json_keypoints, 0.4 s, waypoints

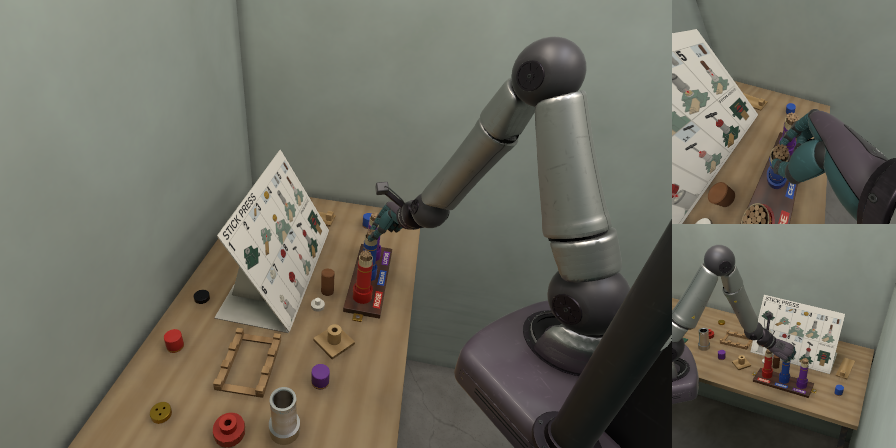R 559 64 163, 35 38 -85, 77 -64 3, 12, tips 15 28 124, 15 66 126, 7 44 67, -10 42 59, -22 41 54. Base. Camera -173 602 834, 70 -41 -58, -48 -88 4
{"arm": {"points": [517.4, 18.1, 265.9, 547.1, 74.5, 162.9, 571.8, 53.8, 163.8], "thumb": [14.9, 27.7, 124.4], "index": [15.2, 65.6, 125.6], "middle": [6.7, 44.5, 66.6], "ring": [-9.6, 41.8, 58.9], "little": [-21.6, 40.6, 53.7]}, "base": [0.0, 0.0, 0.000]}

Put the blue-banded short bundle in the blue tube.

{"arm": {"points": [517.2, 18.2, 275.1, 546.2, 75.3, 172.1, 572.4, 53.2, 173.0], "thumb": [15.7, 25.6, 124.4], "index": [15.2, 67.7, 125.5], "middle": [6.7, 44.5, 66.5], "ring": [-9.6, 41.9, 58.6], "little": [-21.1, 40.3, 54.1]}}
